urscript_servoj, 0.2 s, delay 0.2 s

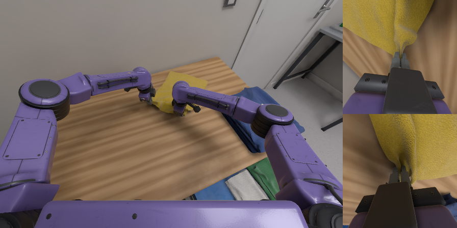R joints 74 18 87 75 -85 -93 22, 566 -55 835, 14 -6 -99, 91 -40 15, 10. L joints 95 20 59 68 -61 -68 -35, 626 126 864, 15 -3 -99, -97 16 -16, 7. Torso joints 778. Base. Head 0 56. Camera 120 0 1482, 56 0 -83, 0 -100 0
servoj([1.2856, 0.3139, 1.5269, 1.3102, -1.4749, -1.6186, 0.3813]) # right
rq_move(227) # right
servoj([1.6591, 0.3493, 1.0321, 1.1899, -1.0567, -1.1832, -0.6089]) # left
rq_move(237) # left
set_torso([0.778])
set_base([0.000, 0.000, 0.0000])
set_head([0.0000, 0.9764])

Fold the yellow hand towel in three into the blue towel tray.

servoj([1.2854, 0.3038, 1.5285, 1.2812, -1.4711, -1.6135, 0.3593]) # right
rq_move(229) # right
servoj([1.6573, 0.3475, 1.0332, 1.1854, -1.0551, -1.1845, -0.6131]) # left
set_base([0.000, 0.000, 0.0005])
